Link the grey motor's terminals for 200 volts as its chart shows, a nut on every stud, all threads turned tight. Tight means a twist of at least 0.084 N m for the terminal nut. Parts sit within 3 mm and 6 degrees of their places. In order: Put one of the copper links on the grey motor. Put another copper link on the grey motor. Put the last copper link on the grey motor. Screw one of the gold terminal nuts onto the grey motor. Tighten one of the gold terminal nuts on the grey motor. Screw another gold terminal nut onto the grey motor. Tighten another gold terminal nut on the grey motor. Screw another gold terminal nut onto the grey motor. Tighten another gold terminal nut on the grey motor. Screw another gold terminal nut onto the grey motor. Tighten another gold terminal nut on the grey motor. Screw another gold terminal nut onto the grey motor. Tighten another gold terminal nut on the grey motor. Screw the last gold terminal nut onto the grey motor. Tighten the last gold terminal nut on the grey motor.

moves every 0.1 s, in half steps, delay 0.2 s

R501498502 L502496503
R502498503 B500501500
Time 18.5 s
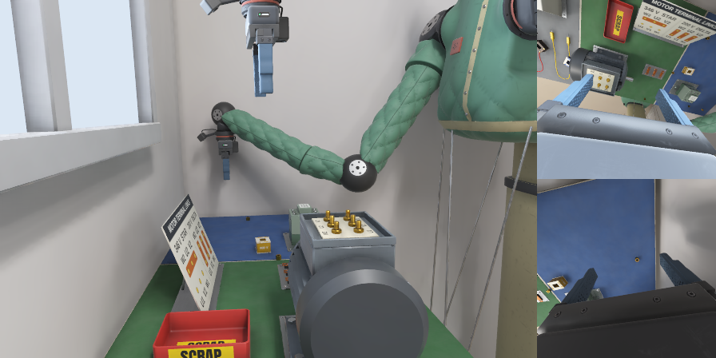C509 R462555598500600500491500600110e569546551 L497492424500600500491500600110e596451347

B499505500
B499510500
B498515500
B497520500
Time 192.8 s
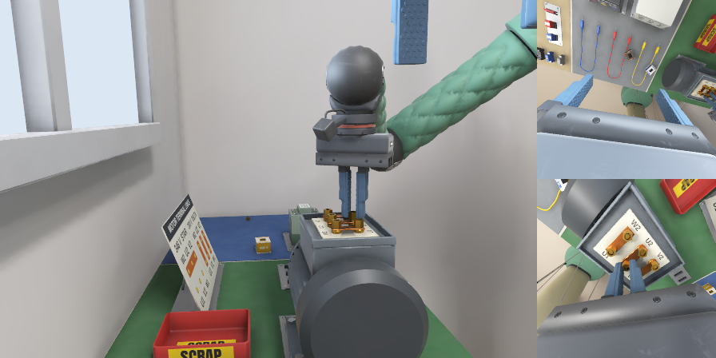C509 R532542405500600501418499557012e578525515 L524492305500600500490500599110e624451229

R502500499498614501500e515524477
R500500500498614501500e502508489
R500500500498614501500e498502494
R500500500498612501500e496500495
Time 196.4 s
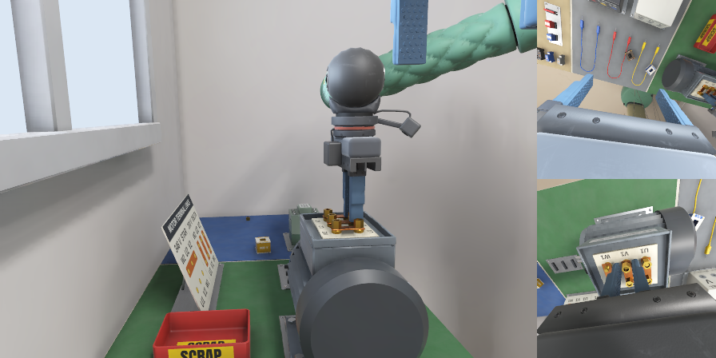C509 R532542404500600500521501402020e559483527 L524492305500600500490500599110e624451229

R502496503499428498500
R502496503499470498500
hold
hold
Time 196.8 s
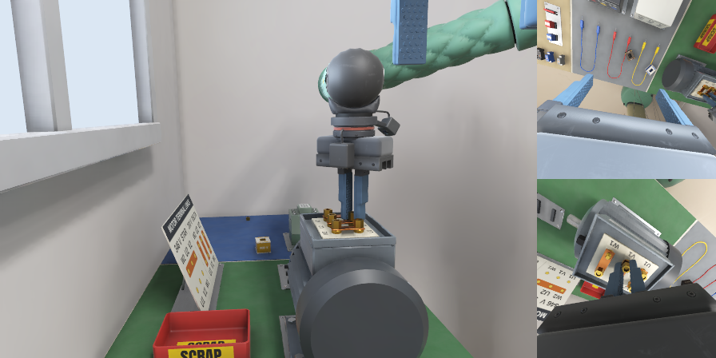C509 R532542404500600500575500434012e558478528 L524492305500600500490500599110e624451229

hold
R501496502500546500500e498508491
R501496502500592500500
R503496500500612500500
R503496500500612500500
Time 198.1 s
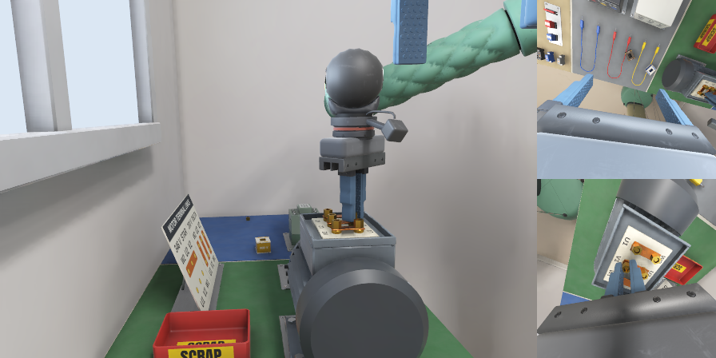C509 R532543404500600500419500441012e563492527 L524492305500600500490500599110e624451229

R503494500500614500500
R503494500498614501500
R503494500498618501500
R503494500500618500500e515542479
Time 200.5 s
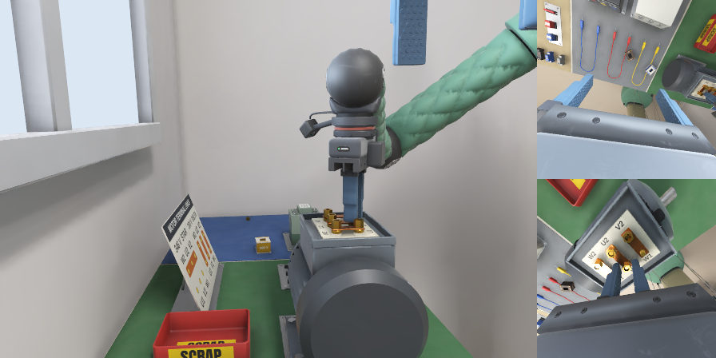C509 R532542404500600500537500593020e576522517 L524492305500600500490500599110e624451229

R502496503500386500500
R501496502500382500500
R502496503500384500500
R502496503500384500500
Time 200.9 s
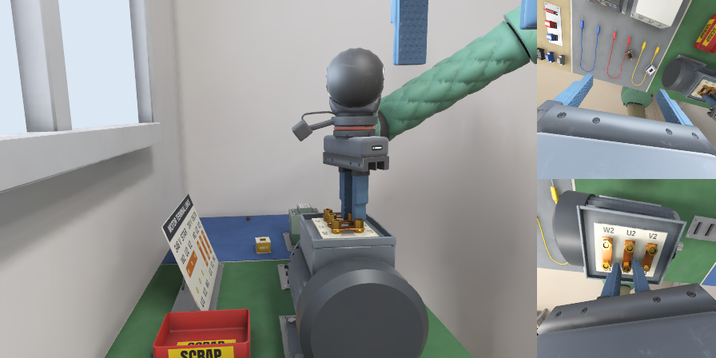C509 R532542404499600500452500588020e570510523 L524492305500600500490500599110e624451229

R503498500500386500500e477454502
R501496502500388500500
R502496503500390500500
R502498503500388500500
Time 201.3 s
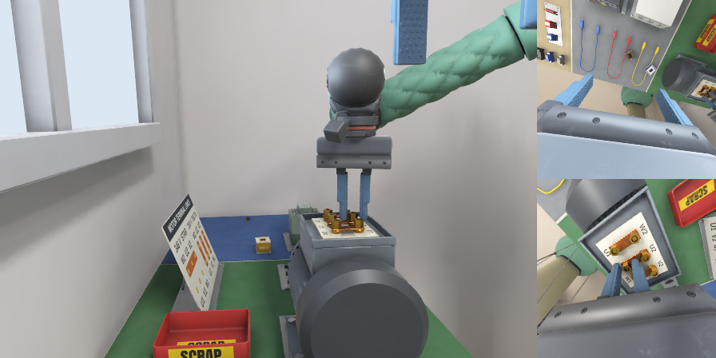C509 R532542404499600500402499519020e566500525 L524492305500600500490500599110e624451229

R501498502500390500500
R501496502500390500500
R504496502500392500500
R504496502500388500500
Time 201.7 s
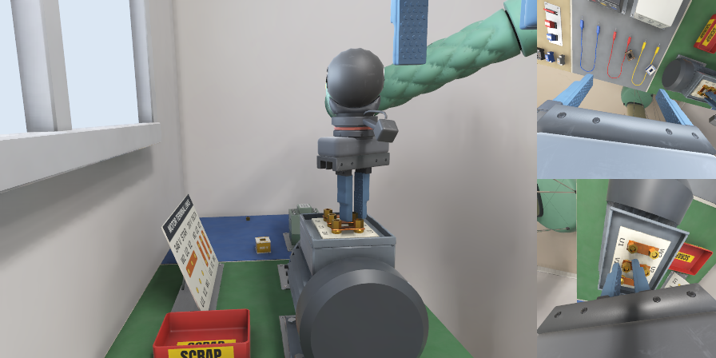C509 R532542404500600500420500440020e562492527 L524492305500600500490500599110e624451229

R501496502500390500500
R501496502500388500500
R502498503500390500500e485466493
R502498503500388500500
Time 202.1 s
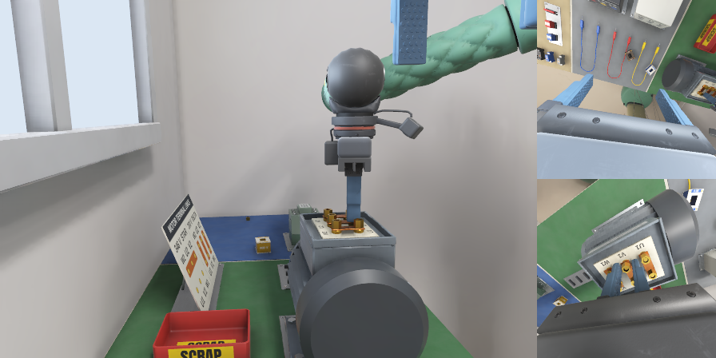C509 R532542404500600500490500401020e560485527 L524492305500600500490500599110e624451229

R502496503500392500480
R502498503500428500500
R501496502500468500500
hold
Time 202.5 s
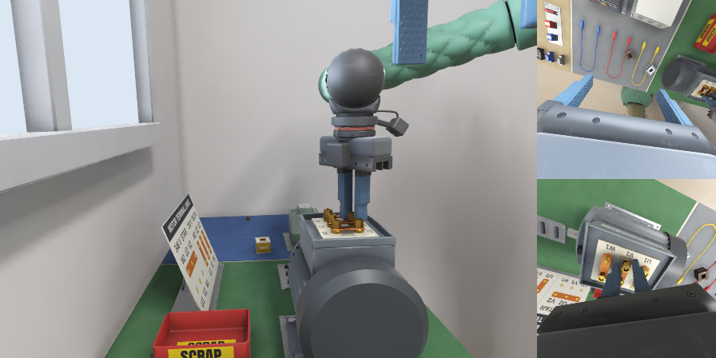C509 R532542404500600500565500424016e558478528 L524492305500600500490500599110e624451229

hold
hold
R501496502498546501500
R501496502498592501500
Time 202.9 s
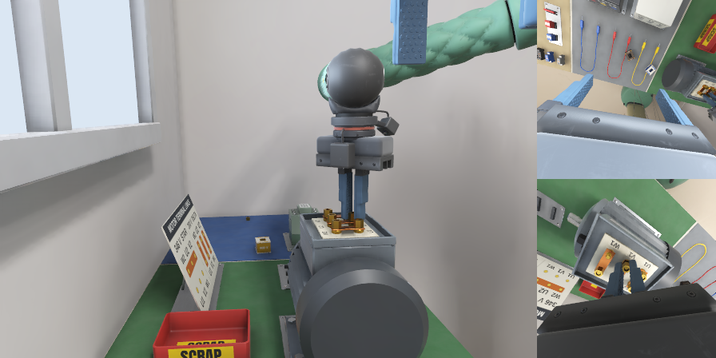C509 R532542404500600500575500434012e557477528 L524492305500600500490500599110e624451229

R501496502500612500500
R501496502500612500500e506532491
R501496502498614501500
R501496502498612501500
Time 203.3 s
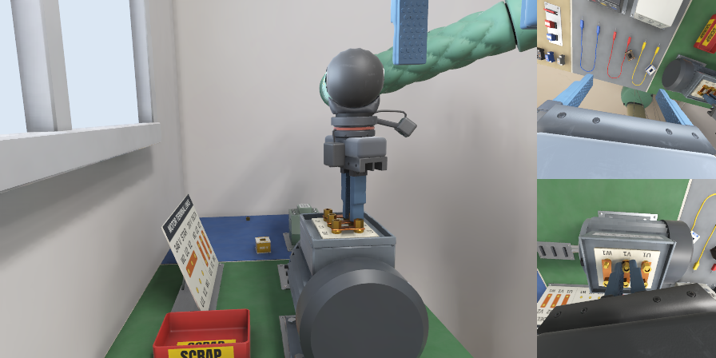C509 R532542404500600500521500402012e559481528 L524492305500600500490500599110e624451229

R501496502500610500500
R501496502500612500500
R503496500500610500500e508532487
R501496502500610500500
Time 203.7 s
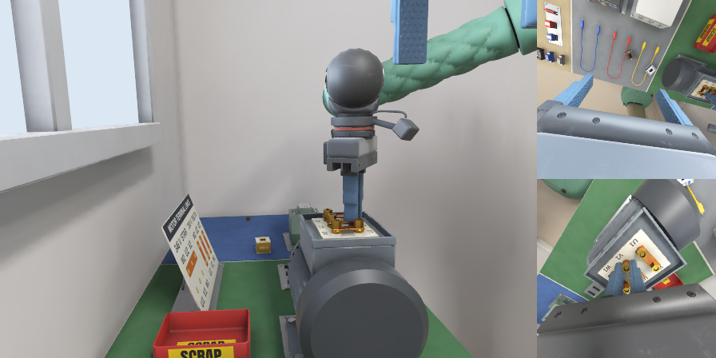C509 R532542404500600500441500419012e561488527 L524492305500600500490500599110e624451229

R501496502500612500500
R501496502500610500500
R501496502500612500500
R501496502500616500500
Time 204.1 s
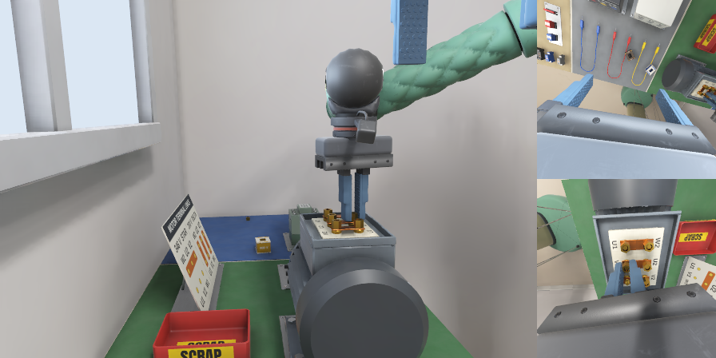C509 R532542404500600500401500488012e564496526 L524492305500600500490500599110e624451229

R501496502500614500500e511538482
R501496502500616503500
R501496502501614502500
R503494500500616500500
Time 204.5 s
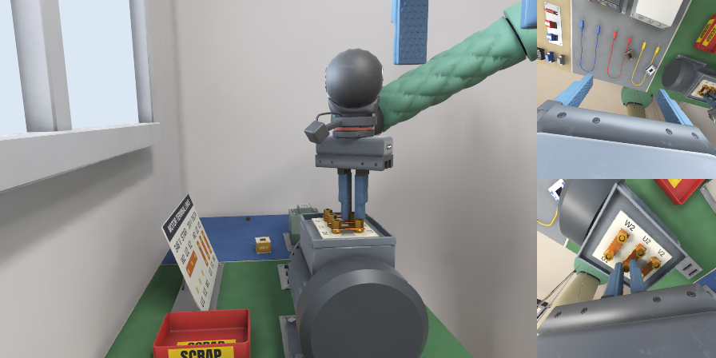C509 R532543404500600500427500568012e568505524 L524492305500600500490500599110e624451229

R503494500498618501500
R503494500498614501500
R501494502498616501500
R501494502498616501500e525550467
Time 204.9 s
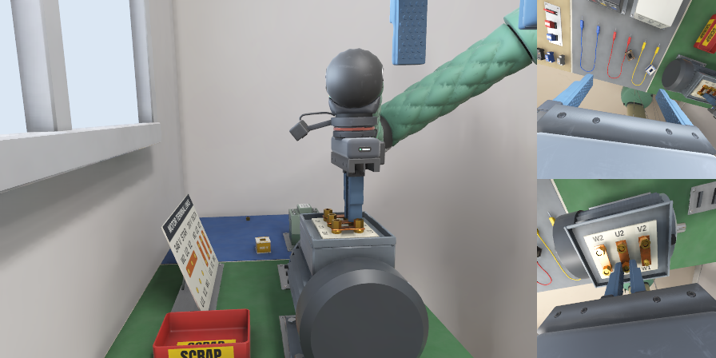C509 R532543404500600501505499600012e573515520 L524492305500600500490500599110e624451229

R503494500498618501500
R503494500498616501500
R503494500500596500510
R503494500500552500508
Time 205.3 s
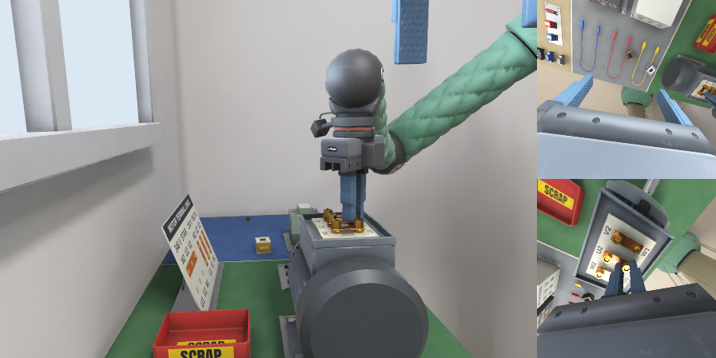C509 R532543404500600500579500561012e579527515 L524492305500600500490500599110e624451229

Re497500492
hold
R501500502498478501500
R501500502500434500500
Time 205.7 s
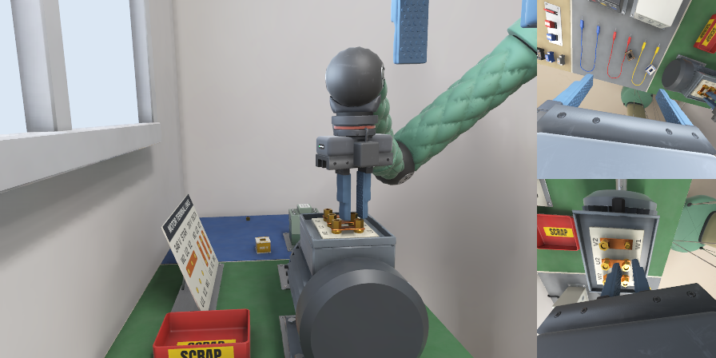C509 R532542404500600500595500531020e583533510 L524492305500600500490500599110e624451229

R502496503500400500500
R502496503500390500500
R502498503499390498500e463444524
R501496502499386498500
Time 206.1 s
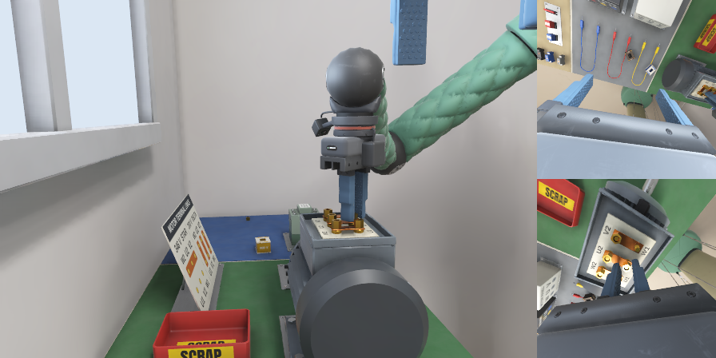C509 R532542404500600500566500575020e579527514 L524492305500600500490500599110e624451229

R501496502500386500500
R504496502500388500500
R502496503500390500500
R501496502500390500500
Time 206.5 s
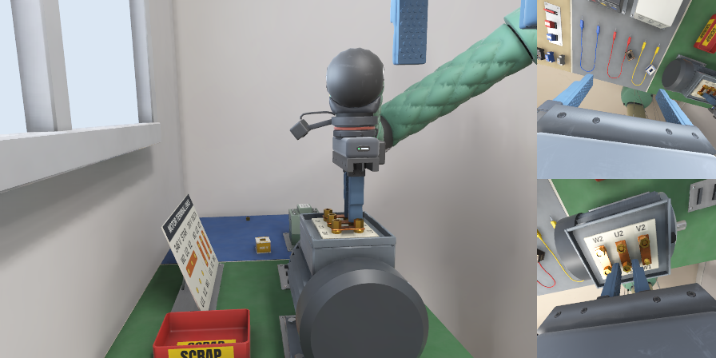C509 R532542404500600500488500599020e573515520 L524492305500600500490500599110e624451229

R502498503500388500500e473450507
R502498503499386498500
R501496502499388498500
R501496502500390500500
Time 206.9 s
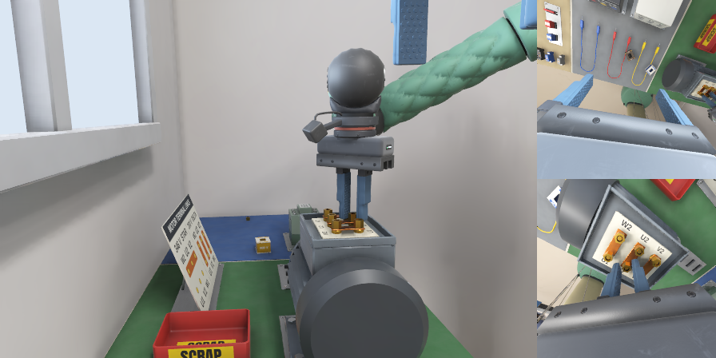C509 R532542404500600500418499557020e568505524 L524492305500600500490500599110e624451229

R502496503500388500500
R504496502500388500500
R501496502500390500500
R501498502500388500500
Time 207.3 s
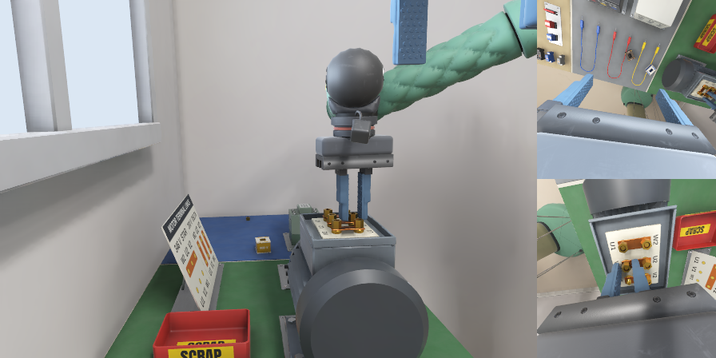C509 R532542404500600500403500478020e564496526 L524492305500600500490500599110e624451229

R502498503500390500500e483464497
R503496500500388500500
R501496502500408500480
R502496503500454500500
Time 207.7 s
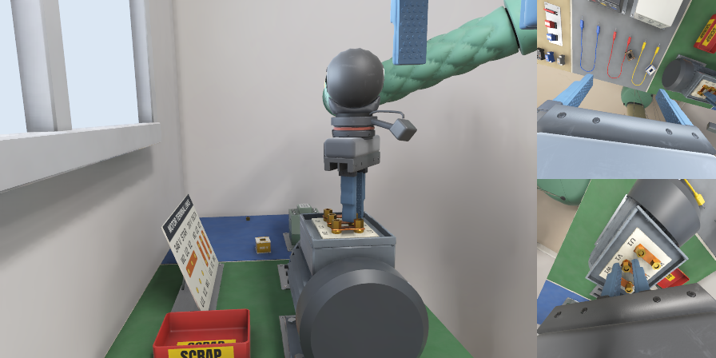C509 R532542404500600500451500413020e561488527 L524492305500600500490500599110e624451229

R502496503500486500500
hold
hold
hold
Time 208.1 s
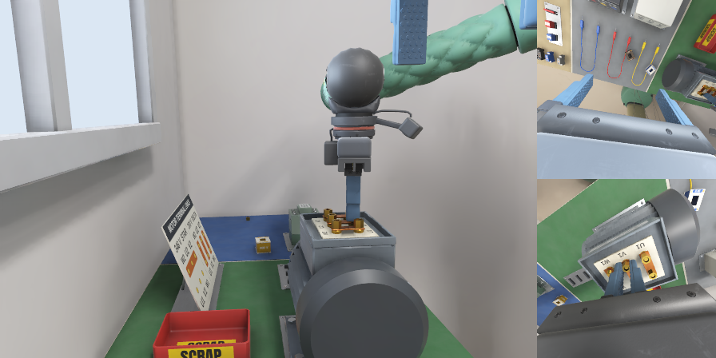C509 R532542404500600501481501402012e560484527 L524492305500600500490500599110e624451229

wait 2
R503496500498548501500
R503496500498594501500
R503496500498612501500
R503496500498612501500e509534488
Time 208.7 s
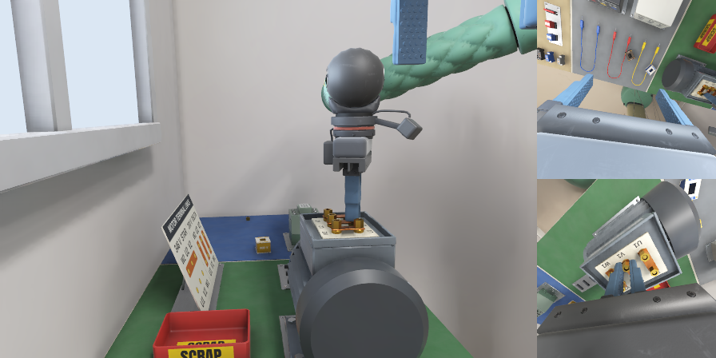C509 R532542404500600501458500409012e560486527 L524492305500600500490500599110e624451229

R503496500498612501500
R503496500497616500500
R503496500497616500500
R503496500498616501500
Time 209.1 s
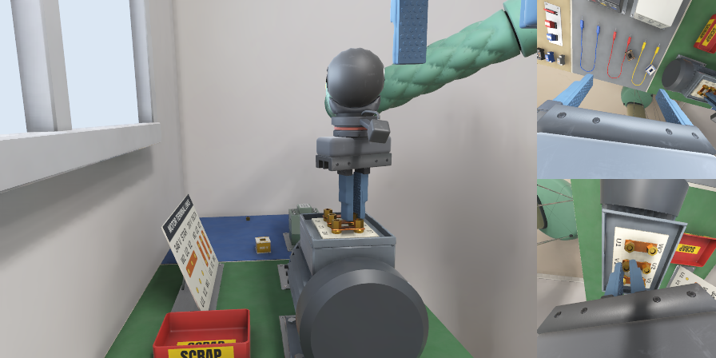C509 R532542404500600501405500470012e563493527 L524492305500600500490500599110e624451229

R503496500500614500500
R503496500500614500500e514540482
R503496500498614501500
R501496502498614501500
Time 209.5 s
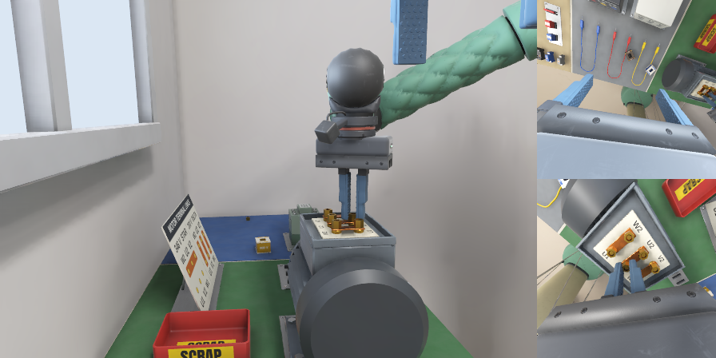C509 R532542404500600501415500553012e567502525 L524492305500600500490500599110e624451229

R501496502498616501500
R501496502498610501500e515540479
R501496502498594501500e495500494
R501496502498576501500e479464505
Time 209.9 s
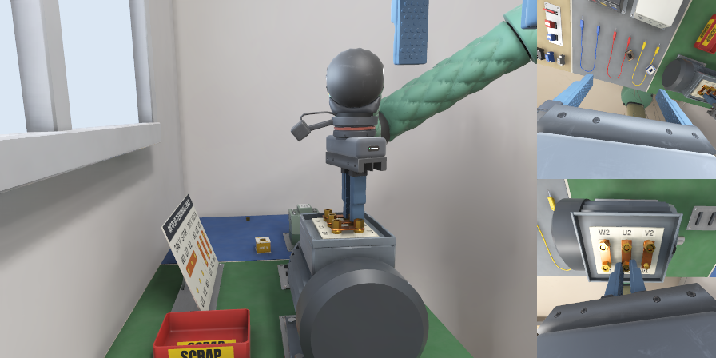C509 R532542404500600501482499598012e571512522 L524492305500600500490500599110e624451229

R501496502498568501500e482470503
R501496502500566500500e483474500
R501496502500566500500e489488495
R501496502500562500500
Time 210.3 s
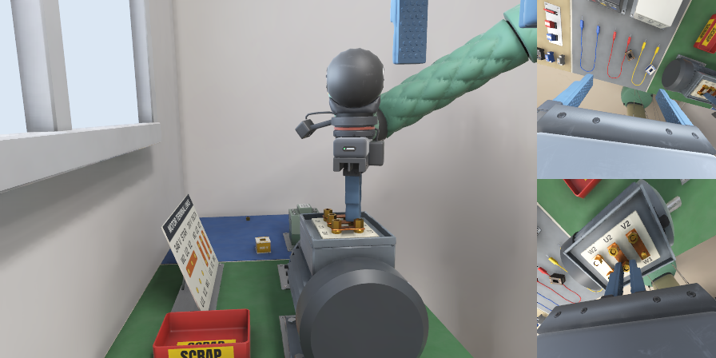C509 R532542404500600500539500592012e570509523 L524492306500600500490500599110e624451229

R503496500500540500500
R501496502498514501500
R501496502498504501500
hold
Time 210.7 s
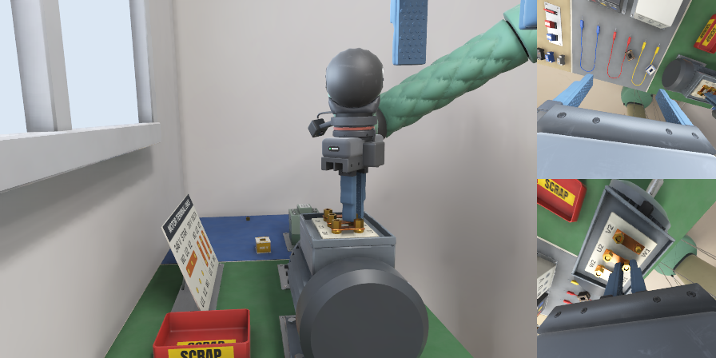C509 R532542404500600501568499573013e569509523 L524492305500600500490500599110e624451229

R501496502500500500510
R501496502500500500507
hold
hold
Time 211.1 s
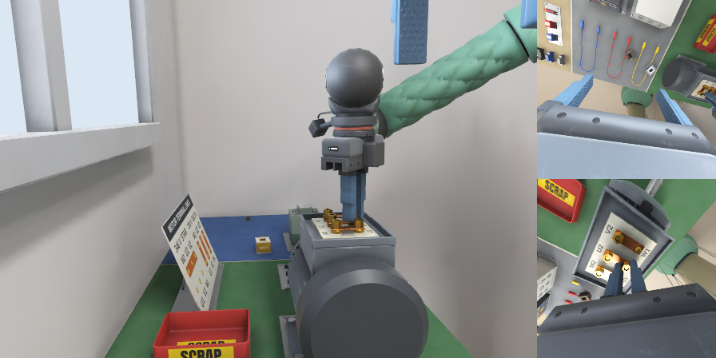C509 R532542404500600500568500573023e569509523 L524492305500600500490500599110e624451229

R504494505
R501470512e488474507
R496446528e478440524
R486448562500498500500e492438550
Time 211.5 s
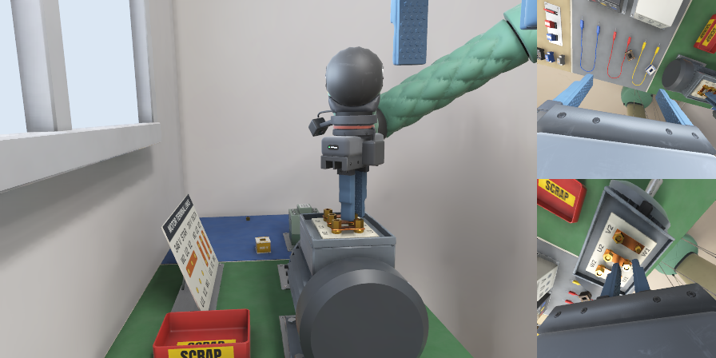C509 R532541404500600500569500573020e569509523 L524492305500600500490500599110e624451229

R479464593500496500503e514452574
R477480604500496500500
R476488602500496500500
R476494599500496500500
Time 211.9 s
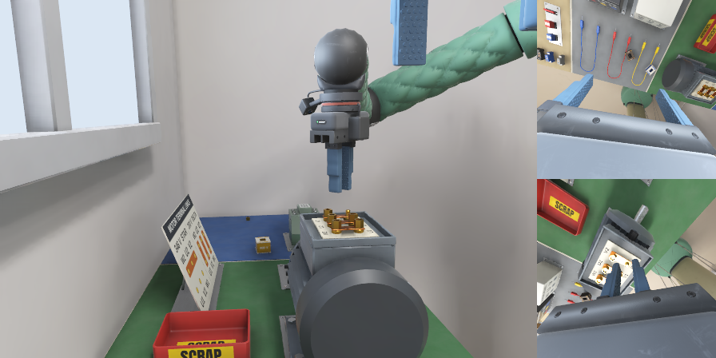C509 R528532419500600500567500574021e569497535 L524492305500600500490500599110e624451229

R477496594500496500500
R477496594500494500500
R475498595
R478500598500496500500e536474553
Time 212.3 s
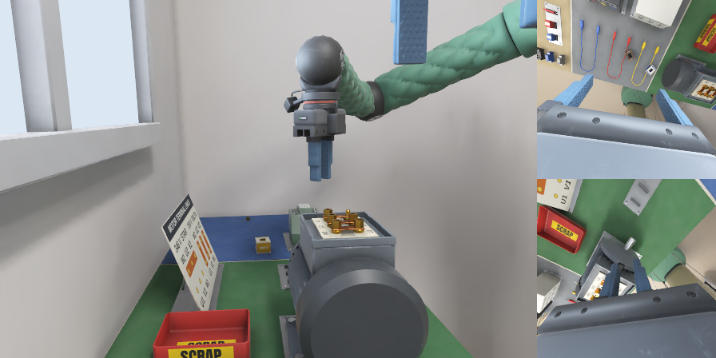C509 R523532439500600500565500576023e578492550 L524492305500600500490500599110e624451229

R479500597500496500500e536474548
R477498597500496500500e535476544
R477500597500496500500e533480538
R474502603500494500500e537478540
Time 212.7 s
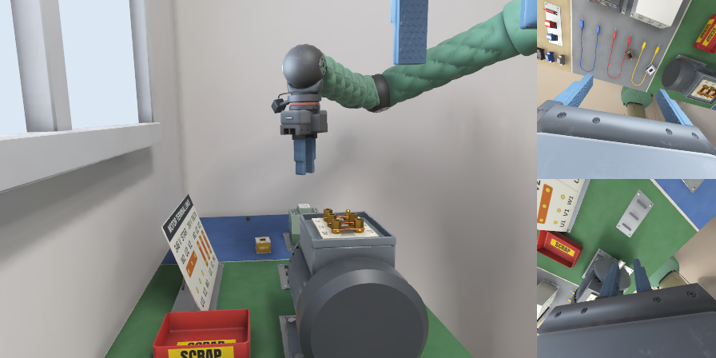C509 R517532460500600500562500578023e588486564 L524492305500600500490500599110e624451229

R472502615500494500500e540476540
R470502619500494500500e537476537
R470506624501494502500
R468506628501494502500
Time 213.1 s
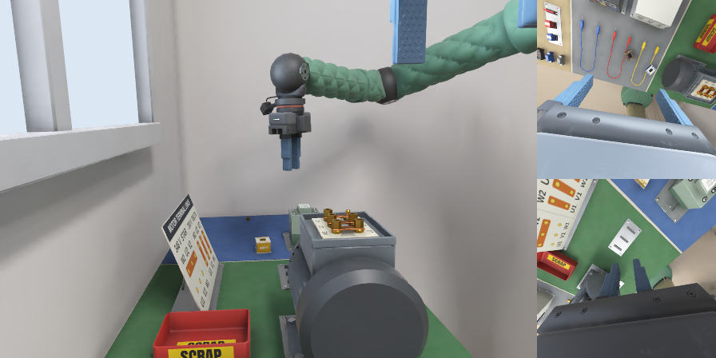C509 R511533483500600500559500581023e598480574 L524492306500600500490500599110e624451229

R470508624500496500500
R470510624500496500500
R471512623501494502500e518486514
R470512624501494502500e513486511
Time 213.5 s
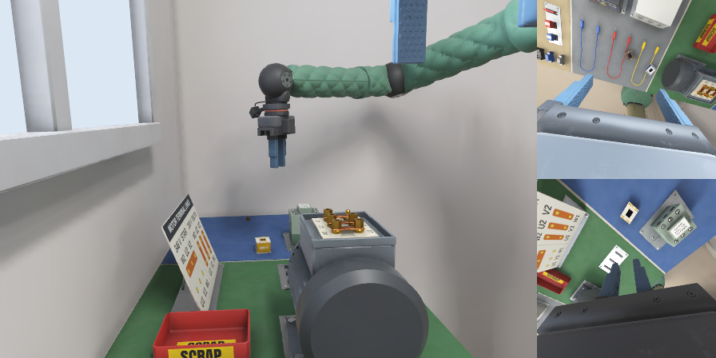C509 R504535511500600499556500583023e608474583 L524492306500600500490500599110e624451229

R470514624501494502500e506492505
R468518622500494500500
R470520621500494500500
R470524621501494502500
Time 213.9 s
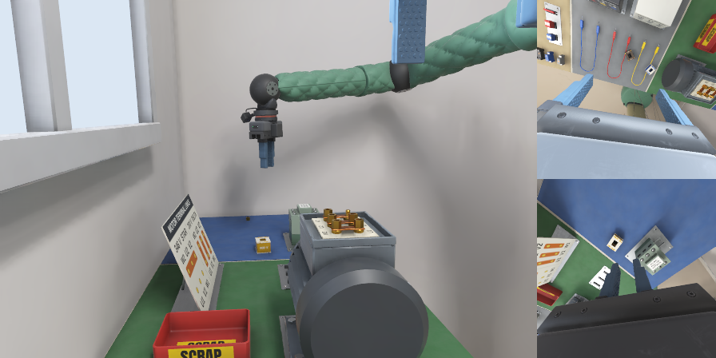C509 R497539538500600500552500586023e614470587 L524492306500600500490500599110e624451229

R472528620503494500500
R472534615503494500500
R472540615501494502500e466520478
R472548610501494502500e460522472
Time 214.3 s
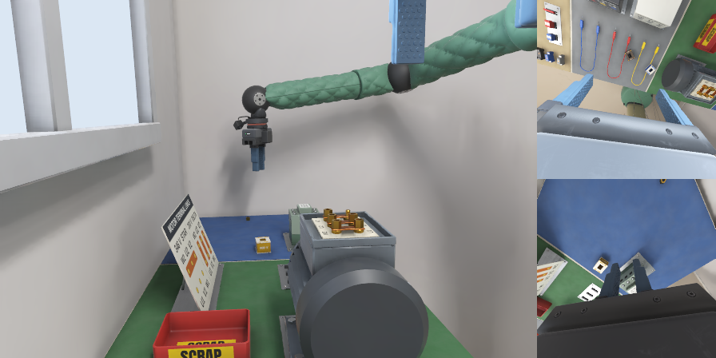C509 R490545564501600500548500588023e615471588 L524492306500600500490500599110e624451229

R473554605501494502500
R475566595
R478576585503496500500
R482584570
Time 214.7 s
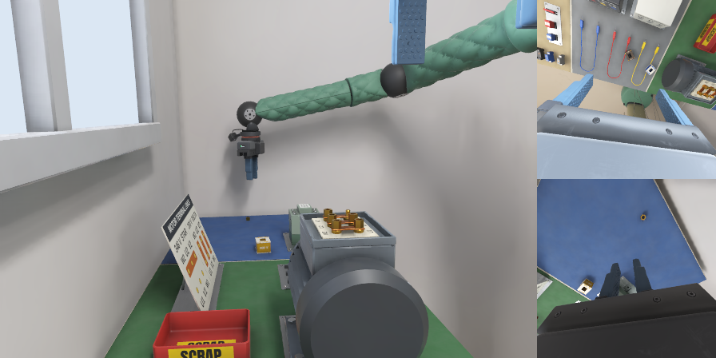C509 R484557589500600499544501590023e610474584 L524492306500600500490500599110e624451229

R486584555501498502500
R493578538
R496566525
R498550511
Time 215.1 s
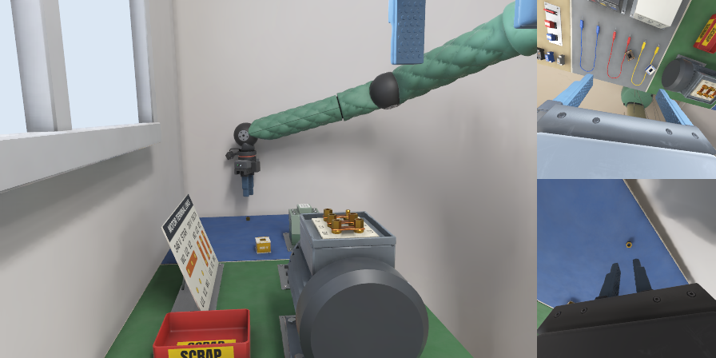C509 R480575604500600499542501591023e600483575 L524492306500600500490500599110e624451229

R501534502
R502516496
hold
R503496498
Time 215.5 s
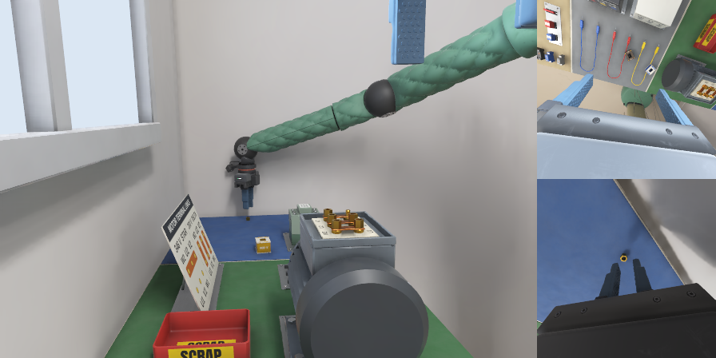C509 R479586607500600499542501591023e594489567 L524492306500600500490500599110e625451229

R503496498
R502496496500496500500
R501504492500480500500
R502514489500466500500
R503528490501474502500
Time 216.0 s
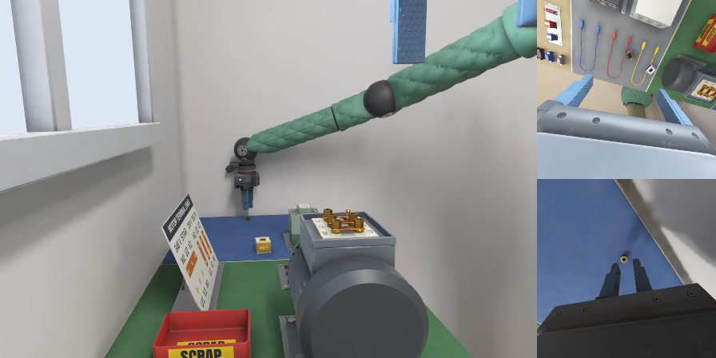C509 R479586607500600500541500591023e593490567 L524492306500600500490500599110e625451229

R506536495
R508530497
R505520496500500500476
R506508498
